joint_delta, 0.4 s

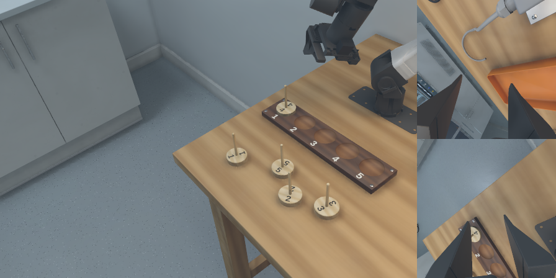R joints -48 -49 139 65 98 -113, 131 -478 127, 16 -40 -90, -86 39 -32, 54. L joints -11 -25 127 45 81 36, 325 301 132, 55 -4 -83, -58 70 -42, 75. Camera 802 170 724, -33 -66 -68, -81 56 -15

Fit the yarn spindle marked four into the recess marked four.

R587560430487485827501
